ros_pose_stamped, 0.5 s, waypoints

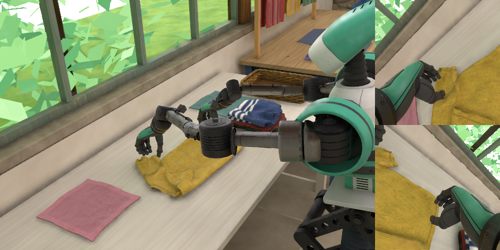R 627 -159 85, 8 -2 -100, 99 -11 8, 34, tips 15 22 124, 21 71 125, 4 72 125, -12 72 121, -27 74 109. L 719 96 78, 1 -1 -100, -99 11 -1, 34, tips 15 -22 124, 21 -71 126, 4 -71 126, -13 -72 122, -28 -74 109. Base. Camera -183 1161 880, 51 -73 -45, -84 -54 -7
right_pose: {position: {x: 0.6272, y: -0.1592, z: 0.0854}, orientation: {x: 0.744, y: 0.667, z: 0.025, w: 0.034}}
right_gripper: {position: 0.0345}
right_thumb: {thumb_x: 0.0146, thumb_y: 0.0221, thumb_z: 0.1244}
right_index: {index_x: 0.0212, index_y: 0.0712, index_z: 0.1253}
right_middle: {middle_x: 0.0041, middle_y: 0.0719, middle_z: 0.1253}
right_ring: {ring_x: -0.0123, ring_y: 0.0725, ring_z: 0.1215}
right_little: {little_x: -0.0274, little_y: 0.0739, little_z: 0.1093}
left_pose: {position: {x: 0.7194, y: 0.0957, z: 0.0780}, orientation: {x: -0.667, y: 0.745, z: -0.005, w: 0.000}}
left_gripper: {position: 0.0337}
left_thumb: {thumb_x: 0.0153, thumb_y: -0.0224, thumb_z: 0.1244}
left_index: {index_x: 0.0213, index_y: -0.0710, index_z: 0.1256}
left_middle: {middle_x: 0.0044, middle_y: -0.0712, middle_z: 0.1256}
left_ring: {ring_x: -0.0126, ring_y: -0.0718, ring_z: 0.1218}
left_little: {little_x: -0.0278, little_y: -0.0737, little_z: 0.1093}
base: {forward: 0.0000, left: 0.0000, turn_left: 0.000}

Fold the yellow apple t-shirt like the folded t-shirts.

right_pose: {position: {x: 0.6301, y: -0.1599, z: 0.0828}, orientation: {x: 0.744, y: 0.667, z: 0.023, w: 0.032}}
right_gripper: {position: 0.0346}
right_thumb: {thumb_x: 0.0148, thumb_y: 0.0222, thumb_z: 0.1244}
right_index: {index_x: 0.0212, index_y: 0.0711, index_z: 0.1254}
right_middle: {middle_x: 0.0042, middle_y: 0.0714, middle_z: 0.1253}
right_ring: {ring_x: -0.0123, ring_y: 0.0719, ring_z: 0.1214}
right_little: {little_x: -0.0275, little_y: 0.0737, little_z: 0.1093}
left_pose: {position: {x: 0.7222, y: 0.0952, z: 0.0752}, orientation: {x: -0.666, y: 0.746, z: -0.003, w: -0.001}}
left_thumb: {thumb_x: 0.0155, thumb_y: -0.0226, thumb_z: 0.1244}
left_index: {index_x: 0.0213, index_y: -0.0714, index_z: 0.1256}
left_middle: {middle_x: 0.0045, middle_y: -0.0721, middle_z: 0.1256}
left_ring: {ring_x: -0.0126, ring_y: -0.0722, ring_z: 0.1217}
left_little: {little_x: -0.0277, little_y: -0.0740, little_z: 0.1093}
base: {forward: 0.0600, left: -0.0054, turn_left: 0.000}
